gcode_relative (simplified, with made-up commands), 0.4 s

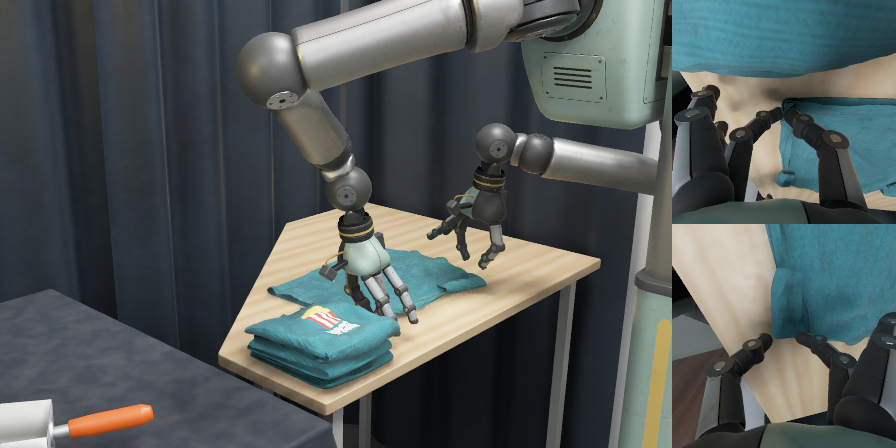R 335 -110 818, 13 -1 -99, 98 -16 13, 26, tips 0 -23 145, 23 101 130, 0 21 147, -23 102 129. L 364 180 782, -9 -19 -98, 99 -12 -7, 0, tips 0 10 145, 23 -78 146, 0 -7 149, -23 -77 145. Base. Camera -479 1261 1353, 62 -73 -29, -76 -65 1

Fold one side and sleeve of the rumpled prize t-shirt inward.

T1 G91 G1 X-6.3 Y1.5 Z-31.5 A0.0 B0.5 C-1.7 S25.8
